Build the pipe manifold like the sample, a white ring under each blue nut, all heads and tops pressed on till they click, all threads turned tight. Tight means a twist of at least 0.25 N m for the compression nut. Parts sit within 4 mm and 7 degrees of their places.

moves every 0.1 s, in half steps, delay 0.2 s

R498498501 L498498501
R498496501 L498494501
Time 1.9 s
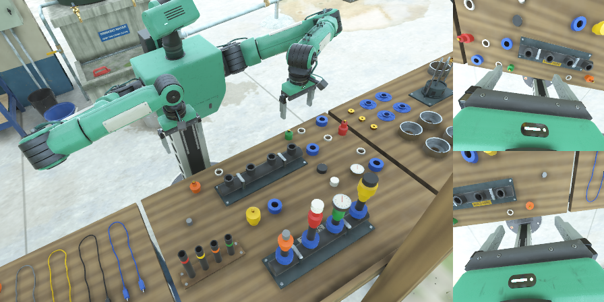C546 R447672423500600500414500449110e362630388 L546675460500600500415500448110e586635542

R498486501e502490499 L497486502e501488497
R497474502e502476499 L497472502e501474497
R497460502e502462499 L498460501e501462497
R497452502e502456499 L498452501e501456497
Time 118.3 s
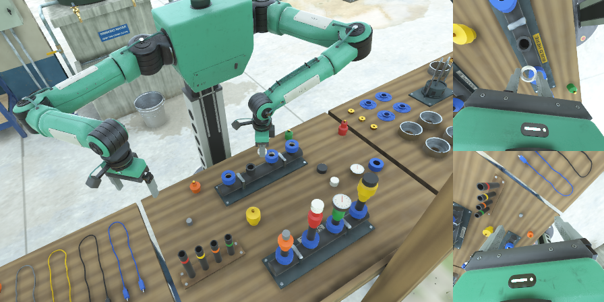C546 R417669375500600500404500530110e340628425 L511707440501600500505500600035e590624478

L491548501499494503500
L501528502
hold
hold
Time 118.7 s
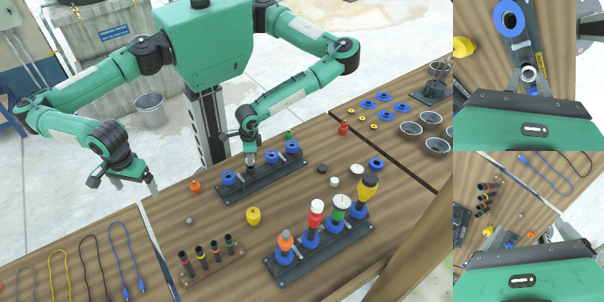C546 R417669375500600500404500530110e340628425 L501716438500600500496500600035e582631472

hold
L502510499
L501522494
L501526497e488512494
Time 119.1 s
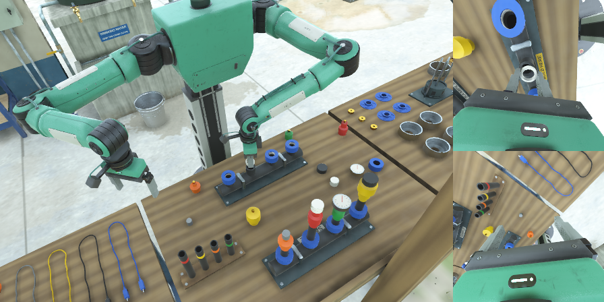C546 R417669375500600500404500529110e340628425 L501718437500600500496500600035e582632472

L498520501
L499510503
hold
hold
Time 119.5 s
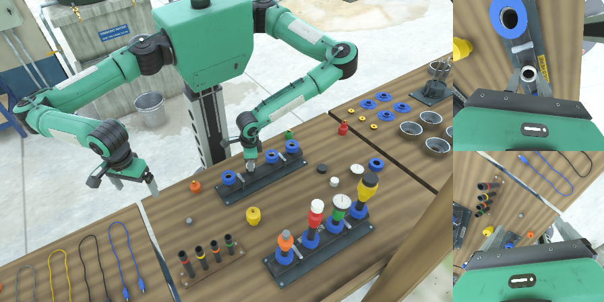C546 R417669375500600500404500529110e340628425 L501722436500600500496500600035e581634471

hold
L502502503500500500517
hold
hold
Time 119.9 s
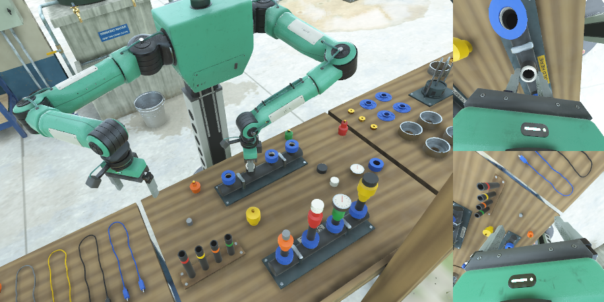C546 R417669375500600500404500530110e340628425 L501723436500600500496500600035e581635472

hold
L499496503
hold
hold
hold
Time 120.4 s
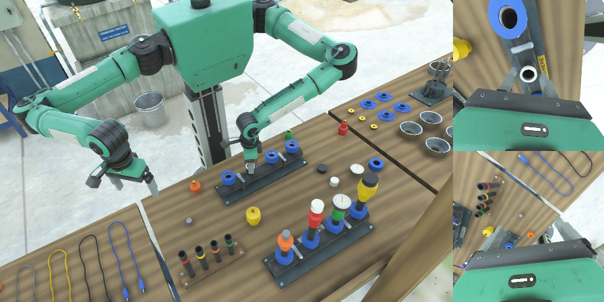C546 R417669375500600500404500529110e340628425 L501723436500600500496500600052e581635472

L502478503
L509458503499498498503
L531452503499492498500
L558462506500486500500
L592482510501478502500
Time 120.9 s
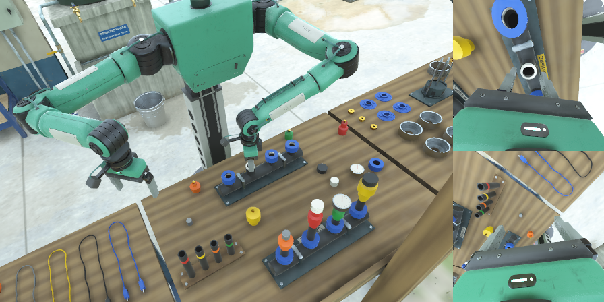C546 R417669375500600500404500529110e340628425 L502719436500600500495500600055e582632472

L617502512500474500505e574492568
L629512511500470500500e570492573
L628514509500466500504
L626516510500462500500
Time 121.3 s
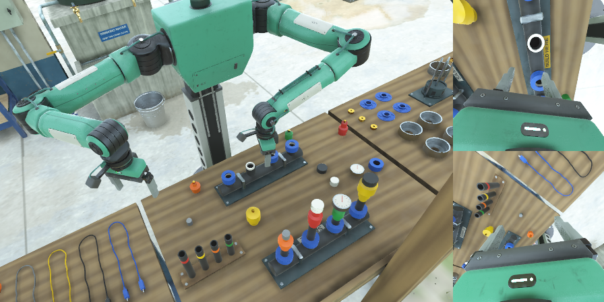C546 R417669375500600500404500529110e340628425 L520715438500600500481500598060e595629483

L626516510502462499503
L626514510502460499500e545500573
L627516512500458500504e540498572
L627514512499458498500
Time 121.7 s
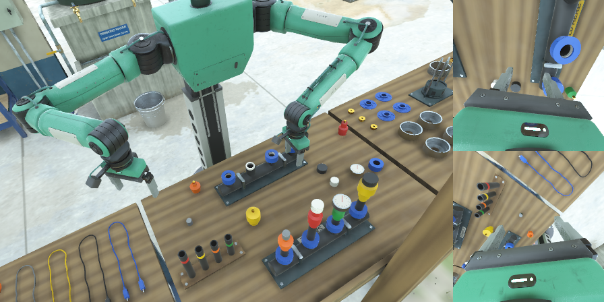C546 R417669375500600500404500529110e340627425 L547718440500600500456500590067e609629500

L626514510499460498503
L626516510500460500500
L628516509500460500500e518506551
L628514509499460498500e513504540
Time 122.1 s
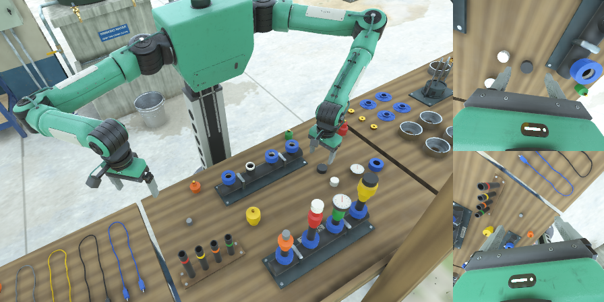C546 R417669375500600500404500529110e340628425 L574722442500600500431500572074e616629516

L628514509499462498500e510502532
L626514510500466500500
L626516510502468499500
L613528509501474497500
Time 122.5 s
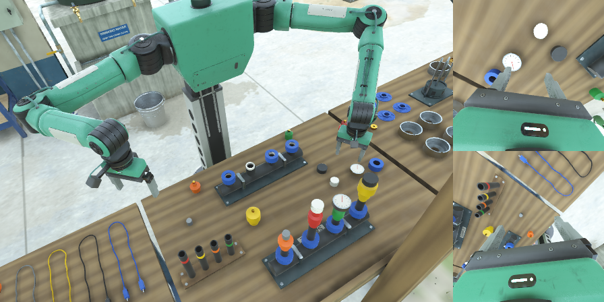C546 R418669375500600500404500529110e340628425 L601725444500600500413500549074e620630526

L596540509499478498500
L561546507499484498500
L527542503499492498500e492520478
L506524501
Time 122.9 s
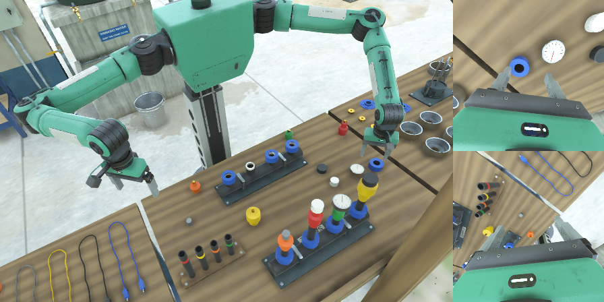C546 R418669375500600500404500529110e340628425 L625731446500600500405500530074e620634529

L498506501500498500500
hold
L498498501
L500500500
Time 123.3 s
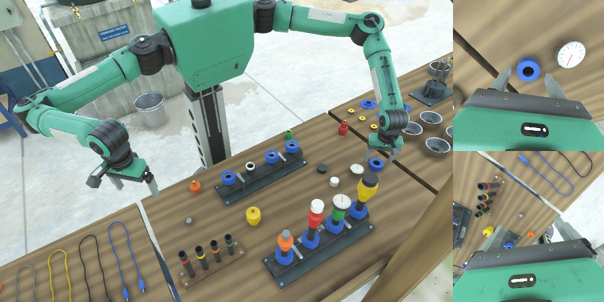C546 R418669375500600500404500529110e340628425 L629737446500600500404500526074e619636527

L501514502
L501528504
L501534504
L499530503
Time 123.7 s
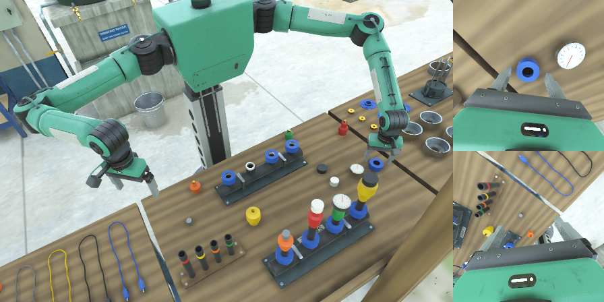C546 R418669375500600500404500529110e340628425 L629738446500600500403500526074e619637526

L498518501
L498506501
hold
L499498503499500498474
